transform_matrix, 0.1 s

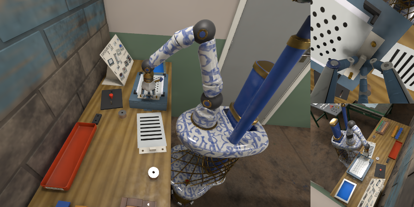R 389 -202 935, -2 -15 -99, 10 98 -15, 13, tips 0 -20 146, 6 9 143, -8 9 143. Base. Camera 418 594 1612, -7 -73 -68, -100 6 3
matrix: -0.994 0.104 -0.022 0.389 0.106 0.984 -0.146 -0.202 0.007 -0.147 -0.989 0.935; gripper: 0.013; thumb: 0.000 -0.020 0.146; index: 0.006 0.009 0.143; middle: -0.008 0.009 0.143
base: 0.000 0.000 0.000

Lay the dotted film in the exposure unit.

matrix: -0.994 0.104 -0.022 0.389 0.106 0.984 -0.146 -0.202 0.006 -0.148 -0.989 0.947; gripper: 0.024; thumb: 0.000 -0.028 0.146; index: 0.016 0.013 0.145; middle: -0.017 0.013 0.145
